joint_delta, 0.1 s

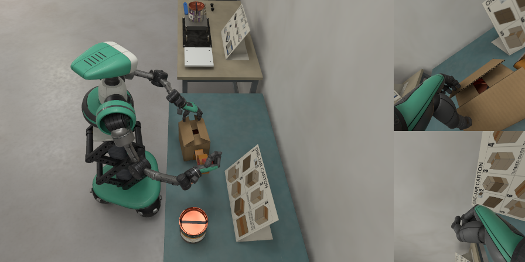R joints 20 23 46 98 97 -68 66, 505 -465 1126, 44 74 51, 89 -30 -34, 0, tips 35 65 102, 21 42 63, 6 40 64, -10 37 60, -23 34 59. L joints 72 3 -68 101 28 -107 73, 462 -111 962, 0 0 -100, -100 1 0, 74, tips 15 -2 125, 21 -90 125, 4 -92 125, -12 -89 121, -27 -90 108. Torso joints 237. Base. Camera 194 -1206 2209, 17 62 -77, 97 -22 4

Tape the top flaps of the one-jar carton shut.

R499503498503497502510500t499501500i499500500m500500499r499507492l501507486 L509523453502516540537494t500497500i500502500m500502500r500504500l500503501 B500500500
